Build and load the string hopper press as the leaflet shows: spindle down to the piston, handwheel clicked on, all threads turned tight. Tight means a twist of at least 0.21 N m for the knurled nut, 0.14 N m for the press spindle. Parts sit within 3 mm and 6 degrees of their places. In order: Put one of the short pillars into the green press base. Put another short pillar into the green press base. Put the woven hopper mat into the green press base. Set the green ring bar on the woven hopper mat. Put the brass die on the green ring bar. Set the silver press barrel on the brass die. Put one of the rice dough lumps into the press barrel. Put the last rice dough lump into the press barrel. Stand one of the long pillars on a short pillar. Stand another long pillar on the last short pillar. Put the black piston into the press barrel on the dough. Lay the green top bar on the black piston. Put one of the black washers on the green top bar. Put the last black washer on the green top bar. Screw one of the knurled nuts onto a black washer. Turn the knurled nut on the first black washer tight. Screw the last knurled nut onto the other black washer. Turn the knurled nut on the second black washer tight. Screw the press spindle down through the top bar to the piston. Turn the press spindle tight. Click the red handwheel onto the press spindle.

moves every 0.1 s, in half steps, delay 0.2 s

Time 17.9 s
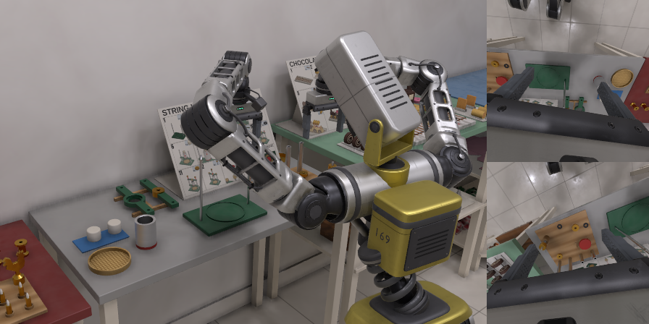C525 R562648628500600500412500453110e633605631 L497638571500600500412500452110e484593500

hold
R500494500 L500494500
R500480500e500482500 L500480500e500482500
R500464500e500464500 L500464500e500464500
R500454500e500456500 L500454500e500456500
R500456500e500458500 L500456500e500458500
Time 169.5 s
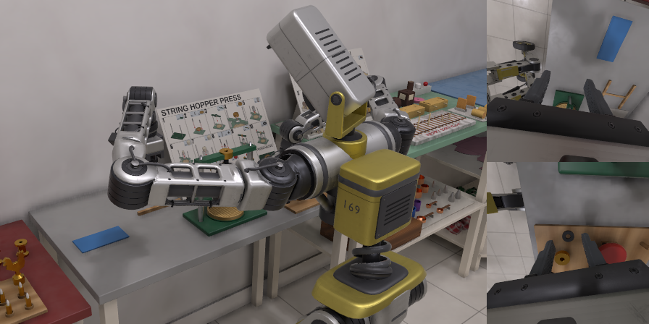C525 R540705636500600500420500560046e603625662 L442658561500600500439500580059e448622492

hold
R498500501
hold
R498500501
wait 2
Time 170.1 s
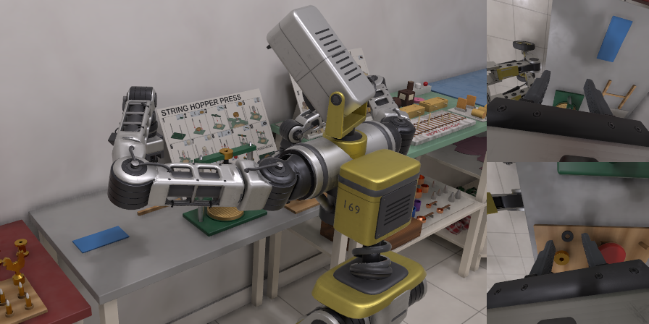C525 R540705636500600500420500560046e603625662 L442658561500600500439500580059e448622492

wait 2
R499504498
R499508498
R501510497
R501510497
R499510498
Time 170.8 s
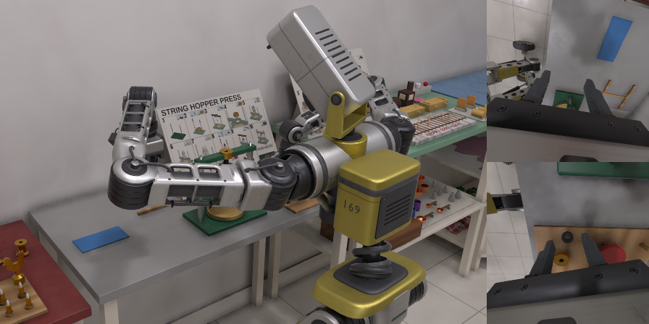C525 R540706636500600500420500560046e602625662 L442658561500600500439500580059e448622492

R497510499
R500510500
R502510499
R500510500
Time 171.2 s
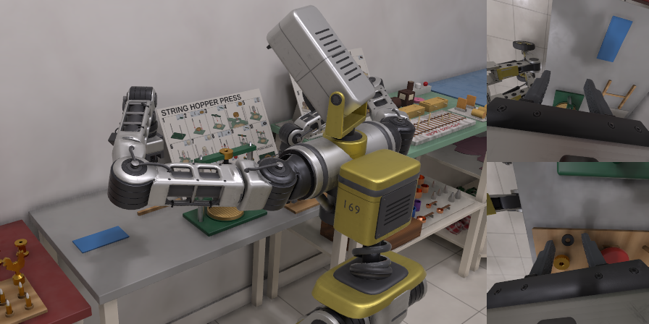C525 R539708636500600500420500560046e601627662 L442658561500600500439500580059e448622492

R500510500e489500498
R500510500502500499500
R500508500
R500500500
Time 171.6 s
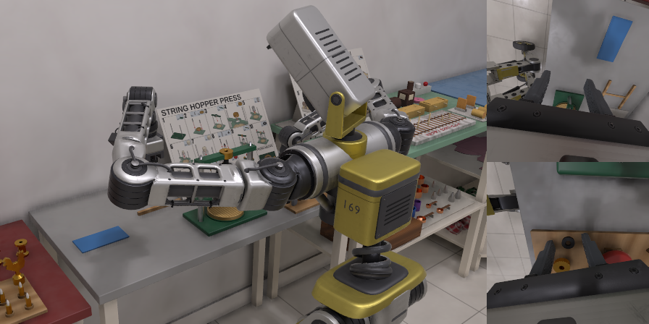C525 R539710636500600500420500560046e601627662 L442658561500600500439500580059e448622492

hold
hold
hold
hold
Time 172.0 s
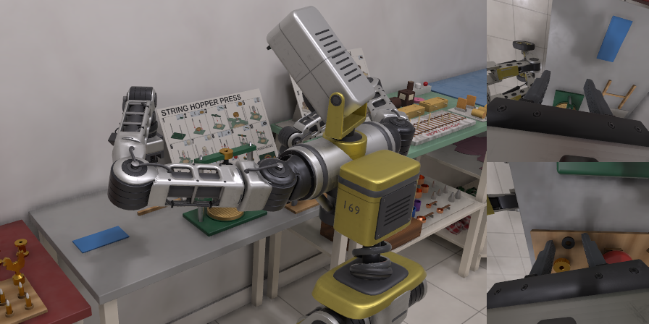C525 R539710636500600500420500560046e600627662 L442658561500600500439500580059e448622492

hold
R498500501500500500471
hold
hold
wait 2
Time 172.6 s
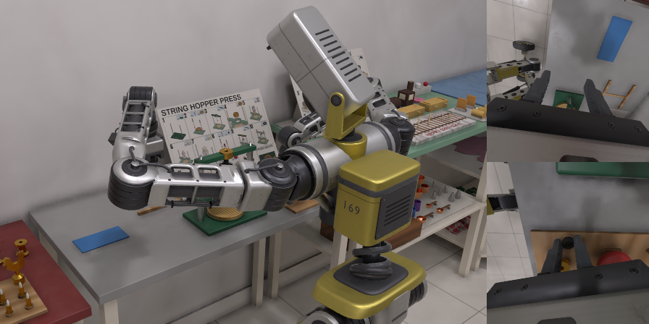C525 R539710636500600500420500560021e600627662 L442658561500600500439500580059e448622492

R500500500500500500496
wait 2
R500474500
R499446498
R490426495
R479416490
R472406487
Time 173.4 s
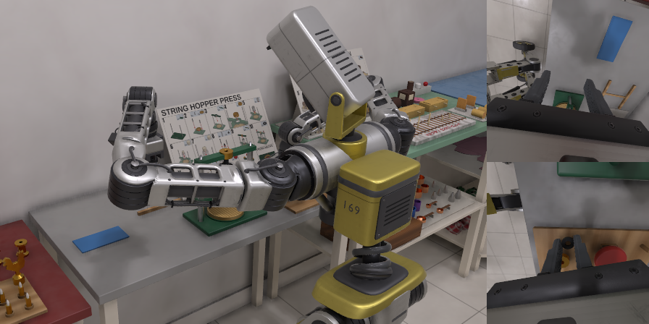C525 R539704636500600500420500560021e602624662 L442658561500600500439500580059e448622492

R471400485e480448487
R470398484e479446485
R467400483e476452485
R465406482e472456482
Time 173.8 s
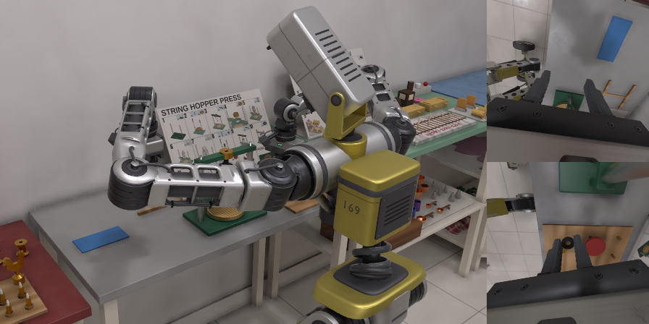C525 R534684633500600500420500560021e599614660 L442658561500600500439500580059e448622492

R461412480e465458480
R453424476e454462477 L500500500
R445438471
R436452468
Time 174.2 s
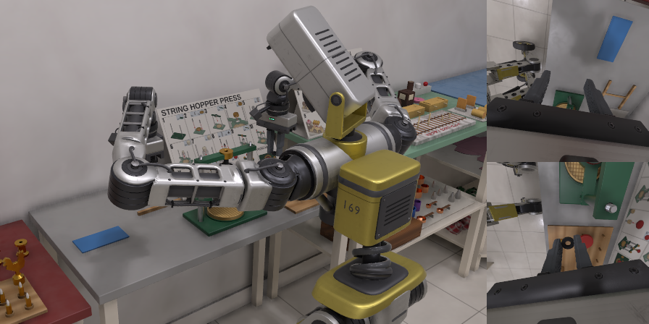C525 R526663629500600500420500560021e593604656 L442658561500600500439500580059e448622492

R428466463
R419480460
R412492457
R407500453
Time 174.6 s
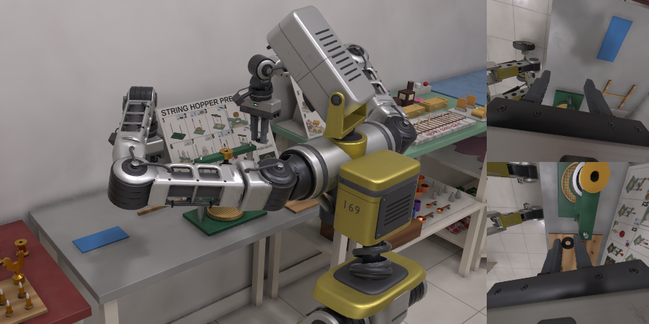C525 R511652621501600500420500560021e574598647 L442658561500600500439500580059e448622492

R404504450e413504439
R405504452e416506433
R410504453
R426506462
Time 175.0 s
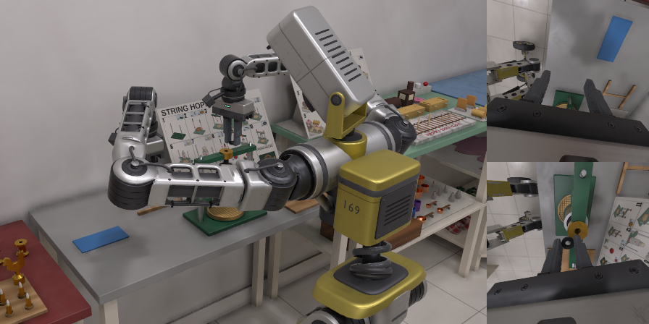C525 R493651612501600500420501560021e560599638 L442658561500600500439500580059e448622492

R448504474
R471502488
hold
hold
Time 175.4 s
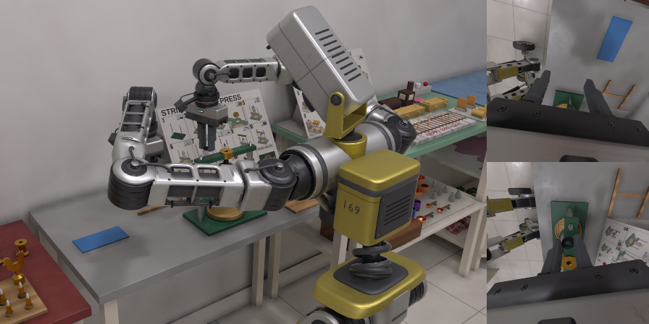C525 R477652603501600500420501560021e545602625 L442658561500600500439500580059e448622492

hold
hold
hold
R492504495
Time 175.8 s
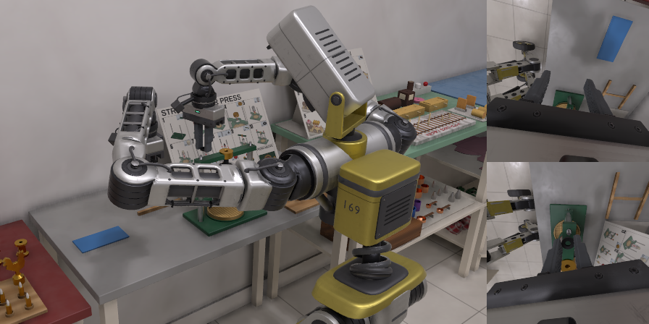C525 R476652603500600500420500560021e545602624 L442658561500600500439500580059e448622492

R486506493
R487512494
R493514497
hold
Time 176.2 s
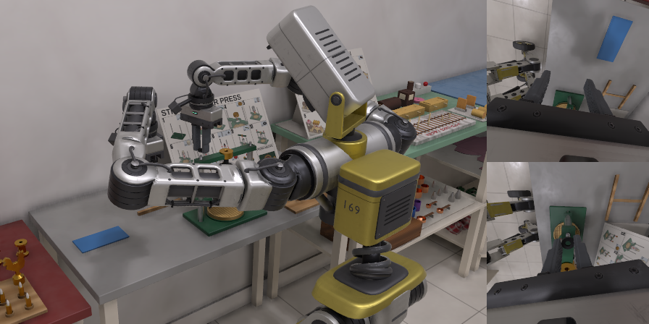C525 R474653602500600500420500560021e543604622 L442658561500600500439500580059e448622492

R499502498
hold
hold
hold
R503504501
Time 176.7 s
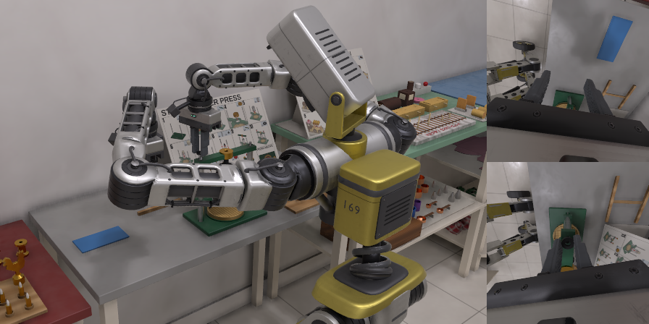C525 R473655602500600500420500560021e542604622 L442658561500600500439500580059e448622492

R503508501
R503510501
R502512499
R500512500
R498512501
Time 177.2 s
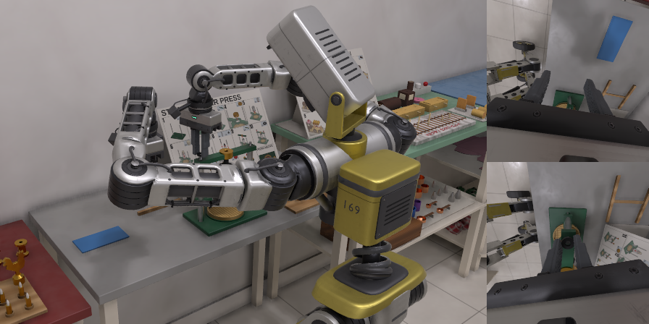C525 R474656602500600500420500560021e543605623 L442658561500600500439500580059e448622492

R500510500
R500510500
R500506500
hold
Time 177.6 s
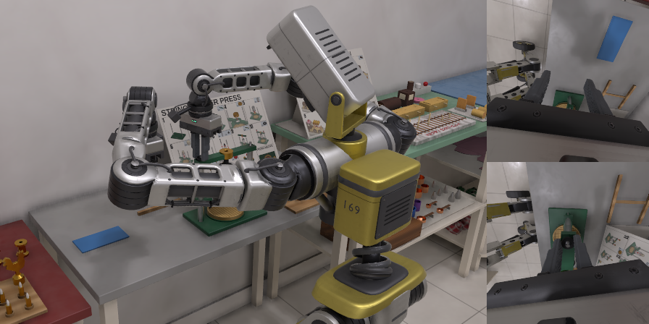C525 R474659602500600500420500560021e542606624 L442658561500600500439500580059e448622492

hold
R500502500500500500521
hold
hold
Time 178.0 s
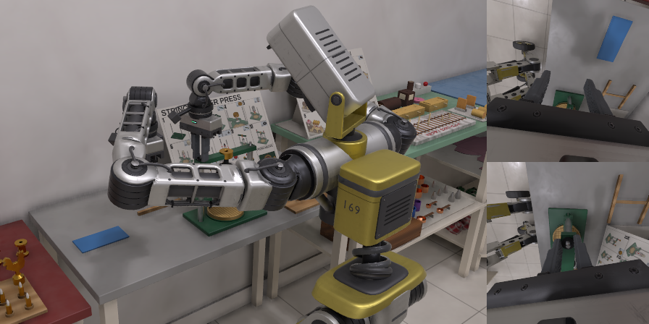C525 R474659602500600500420500560022e543606624 L442658561500600500439500580059e448622492

hold
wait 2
R504474502500500500504
R513450506500502500500
R540444517500504500500
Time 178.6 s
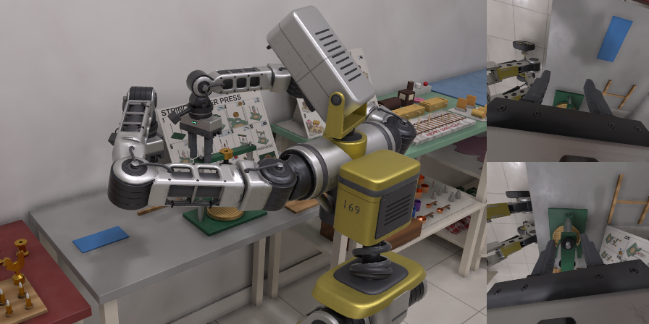C525 R474659602500600500420500560042e543605624 L442658561500600500439500580059e448622492

R568452532499504498500
R584460541500506500500
R589472542500506500500e582470561
R594486542499506498500e587478558
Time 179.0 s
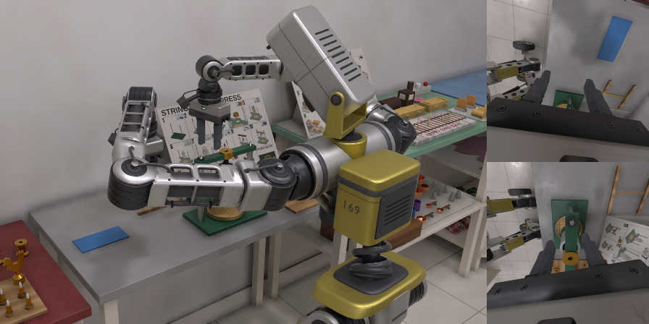C525 R482649605500600500421500562046e550600629 L442658561500600500439500580059e448622492

R596496545499506498500
R596504545499506498500
R592512543499506498500
R585524540499506498500
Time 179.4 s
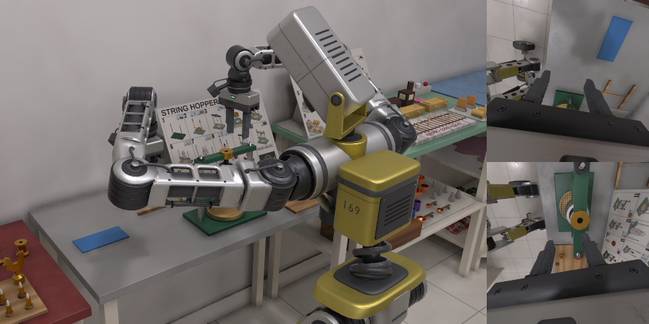C525 R502645615500600500424500565046e569595642 L442658561500600500439500580059e448622492

R582536538499506498500
R578550535501506497500e579522530
R572562534502506499500
R566570531500506500500
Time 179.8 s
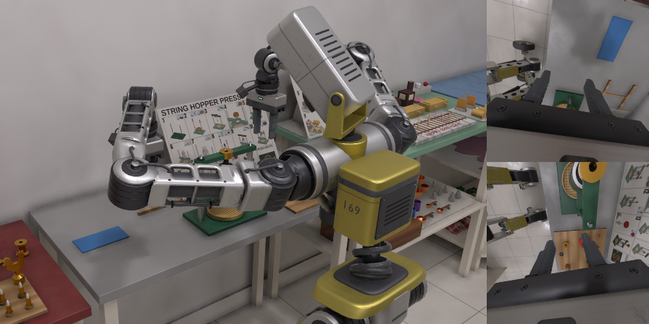C525 R523651625500600500428500569046e592599653 L442658561500600500439500580059e448622492

R565578530499506498500
R563580528499506498500
R562580529500506500500
R562578529500506500500e565542505
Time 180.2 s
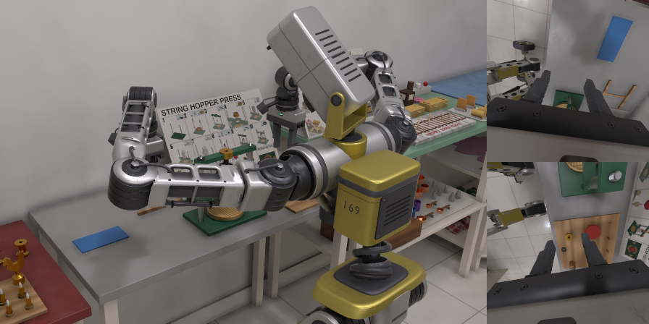C525 R537667631500600500431500572046e606609658 L442658561500600500439500580059e448622492

R562578529500506500500e567540500
R562580529500506500500
R563580528502506499500
R561578527502506499500
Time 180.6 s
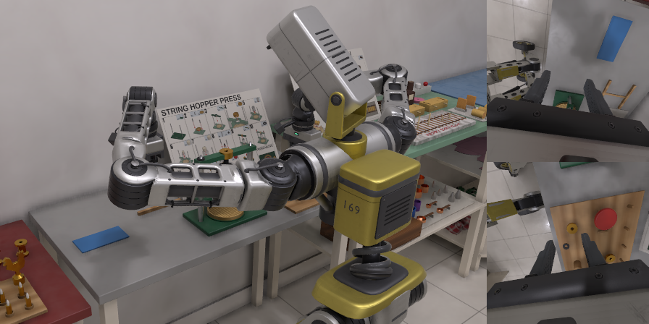C525 R551684638500600500434500575046e621619658 L442658561500600500439500580059e448622492

R558572527500506500500
R547560522
R534542516500504500500
R517522508
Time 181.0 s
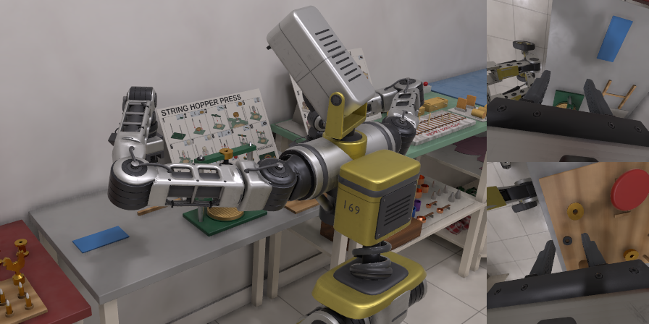C525 R562699643500600500437500578046e631626656 L442658561500600500439500580059e448622492

hold
R500500500
hold
R500500500
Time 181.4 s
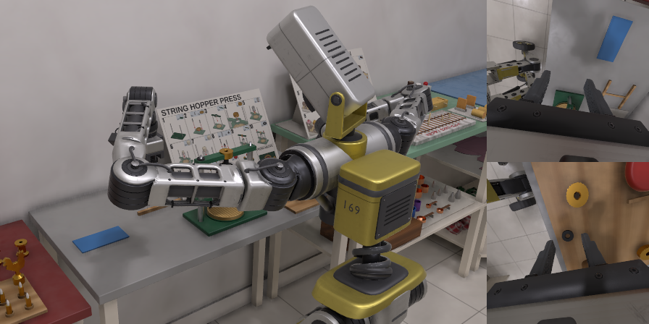C525 R567705645500600500439500579046e636629654 L442658561500600500439500580059e448622492

R500504500
R497508499
R496510498
R498510497
R499508498
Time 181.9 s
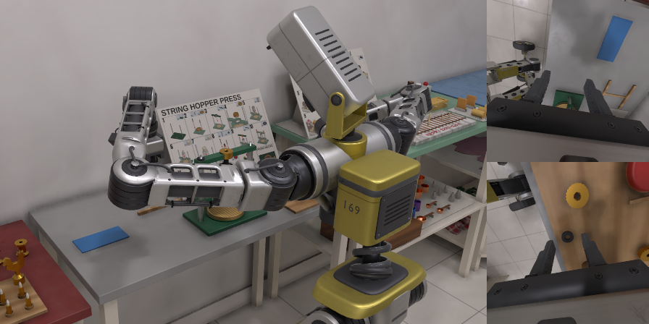C525 R567706645500600500439500579046e635629654 L442658561500600500439500580059e448622492

R499508498
R500510500
R500510500
R500510500
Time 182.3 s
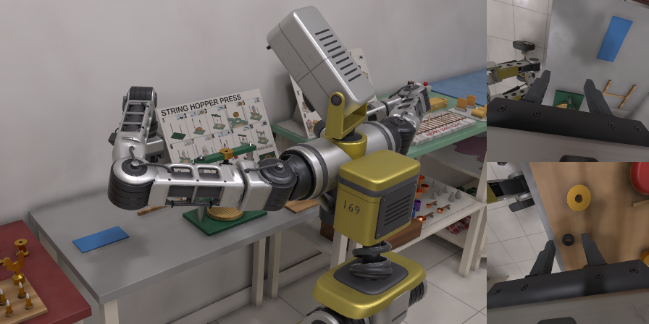C525 R566708644500600500439500579046e634630655 L442658561500600500439500580059e448622492

R500510500
R500510500
R500508500
R500500500
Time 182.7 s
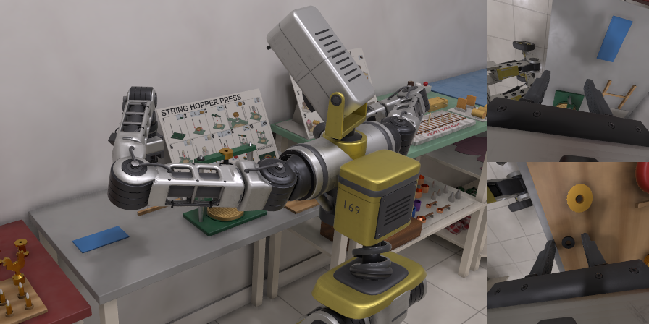C525 R566710644500600500439500579046e633630655 L442658561500600500439500580059e448622492

hold
hold
hold
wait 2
R500500500500500500471
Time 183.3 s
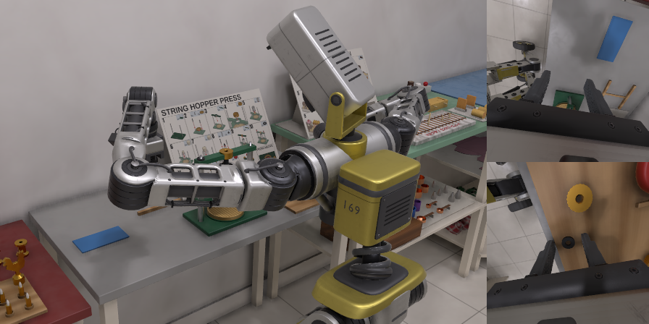C525 R566710644500600500439500579046e633630655 L442658561500600500439500580059e448622492

hold
hold
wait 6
R500496500
R500476500
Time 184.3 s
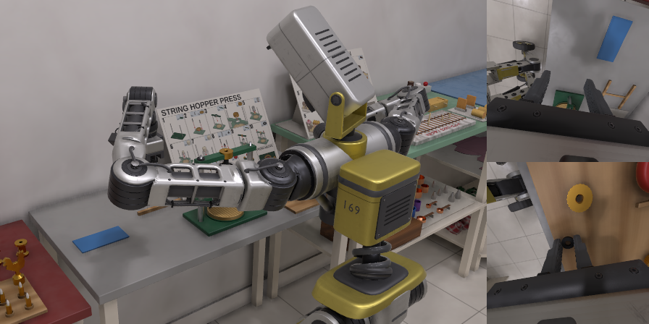C525 R566710644500600500439500579021e633630655 L442658561500600500439500580059e448622492

R494454499
R480442494500496500500
R460438490500494500500
R445432485499492498500
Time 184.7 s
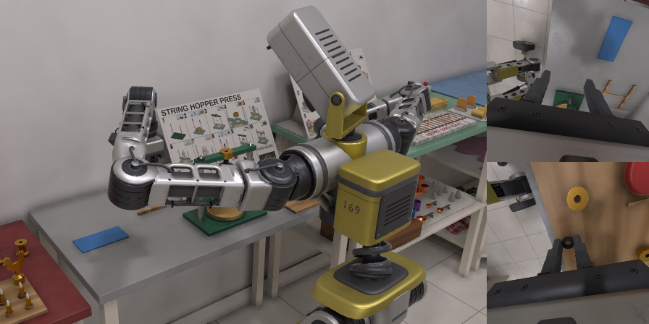C525 R566703644500600500439500579021e635629655 L442658561500600500439500580059e448622492

R437430484499490498500
R434428483500490500500e430454514
R433428481500490500500
R431428482500490500500
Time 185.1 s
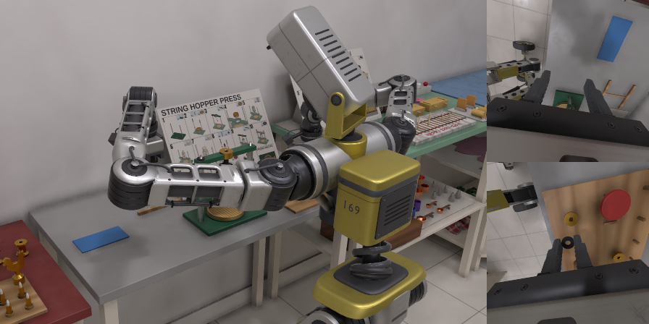C525 R552686641500600500433500574021e620620659 L442658561500600500439500580059e448622492

R431430482500490500500
R434430483500492500500
R434430483501492502500
R430434481501490502500e433460484
